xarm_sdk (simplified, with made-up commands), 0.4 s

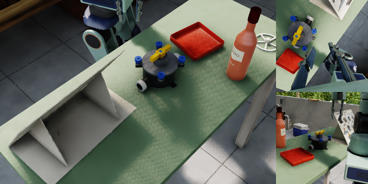R 216 -333 265, -1 -1 -100, -92 -39 1, 44. Camera 590 -1219 992, -23 60 -77, 93 36 0
arm.set_servo_cartesian([216.1, -332.8, 265.1, 179.2, -0.1, -66.9])
arm.set_gripper_position(274)

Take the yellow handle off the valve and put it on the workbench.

arm.set_servo_cartesian([316.9, -336.4, 262.3, 180.1, -0.5, -103.1])
